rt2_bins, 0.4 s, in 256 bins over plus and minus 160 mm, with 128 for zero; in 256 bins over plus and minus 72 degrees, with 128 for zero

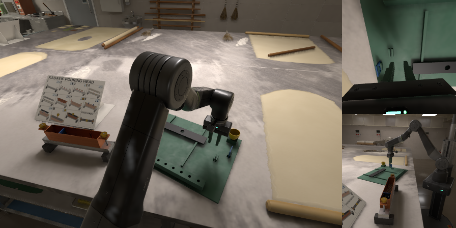R 106 -601 103, 0 0 -100, 97 23 0, 24. Base. Camera -112 -67 677, 53 -59 -61, -74 -67 0

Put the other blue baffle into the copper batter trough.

0 80 91 115 129 128 125 199 128 128 128
